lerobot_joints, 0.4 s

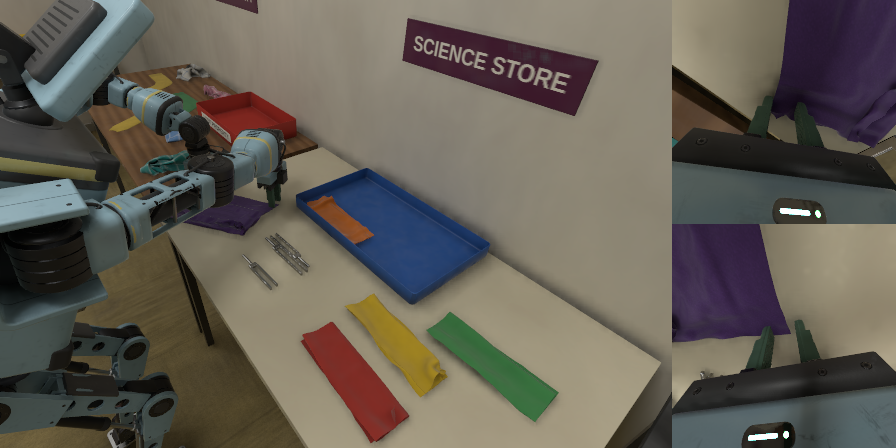R joints 110 -16 -90 22 84 -83 -80, 632 35 20, 0 -1 -100, 88 48 -1, 30. L joints 126 45 -116 103 91 -68 -5, 499 244 17, -2 -1 -100, -88 -47 3, 31. Torso joints 372. Base. Camera 105 -842 714, 53 58 -62, 75 -66 2
{"right_j1.pos": 110.0, "right_j2.pos": -16.1, "right_j3.pos": -90.2, "right_j4.pos": 22.2, "right_j5.pos": 84.1, "right_j6.pos": -82.9, "right_j7.pos": -80.1, "right_grip.pos": 27, "left_j1.pos": 126.0, "left_j2.pos": 45.4, "left_j3.pos": -115.8, "left_j4.pos": 103.5, "left_j5.pos": 91.2, "left_j6.pos": -68.4, "left_j7.pos": -5.2, "left_grip.pos": 28, "t1.pos": 372.3, "forward.pos": 0.0, "left.pos": 0.0, "turn_left.pos": 0.0}

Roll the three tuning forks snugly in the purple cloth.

{"right_j1.pos": 109.2, "right_j2.pos": -17.6, "right_j3.pos": -90.2, "right_j4.pos": 19.0, "right_j5.pos": 83.8, "right_j6.pos": -82.1, "right_j7.pos": -81.8, "right_grip.pos": 27, "left_j1.pos": 125.3, "left_j2.pos": 45.2, "left_j3.pos": -115.9, "left_j4.pos": 103.1, "left_j5.pos": 90.7, "left_j6.pos": -67.9, "left_j7.pos": -5.2, "left_grip.pos": 28, "t1.pos": 372.3, "forward.pos": 0.0, "left.pos": -0.1, "turn_left.pos": 0.0}
